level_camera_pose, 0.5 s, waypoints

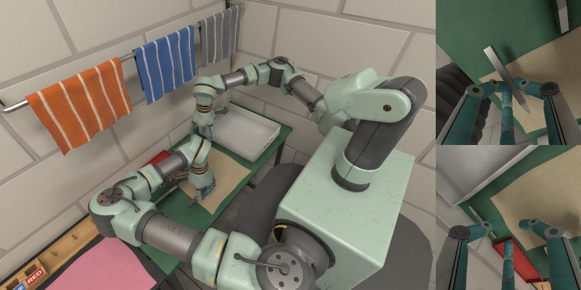R -83 675 718, -11 99 9, -19 6 -98, 42, tips 0 -29 147, 25 14 147, -25 14 147. L -77 751 480, 1 100 0, -76 1 65, 6, tips 0 18 146, 6 -5 143, -4 -5 144. Base. Camera 1625, -2 72 70, 100 3 0
R479669430489599509481506402042t500500500i500500500m500500500 L481688370501600500424501565006t500500500i500500500m500500500 B500500500

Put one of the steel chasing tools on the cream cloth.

R479669429489599509482506402042 L489690389500600500422500563007t500481490i481512485m521514482
